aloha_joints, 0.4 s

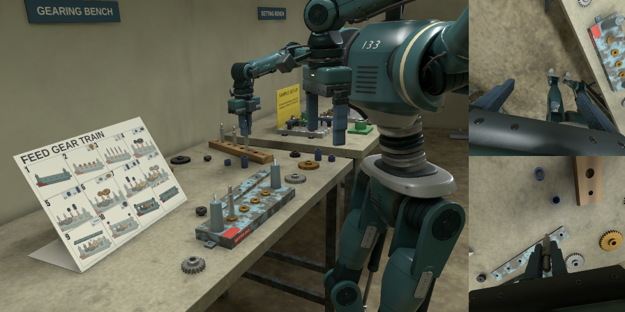R joints 92 84 -99 123 -93 85 -78, 344 -363 162, -1 0 -100, -89 -46 1, 14. L joints -14 129 26 129 -55 73 -132, 324 261 307, 0 0 -100, 0 -100 0, 110. Torso joints 485. Base. Camera 618 923 492, -17 -94 -30, -98 19 -6
[-0.245, 2.250, 0.461, 2.250, -0.960, 1.275, -2.311, 1.00, 1.612, 1.467, -1.722, 2.149, -1.626, 1.484, -1.361, 0.12, 0.485, 0.000, 0.000, 0.000]

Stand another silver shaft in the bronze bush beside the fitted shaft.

[-0.245, 2.250, 0.458, 2.252, -0.962, 1.272, -2.312, 1.00, 1.658, 1.139, -1.784, 2.149, -1.609, 1.442, -1.076, 0.00, 0.486, 0.000, 0.000, 0.000]
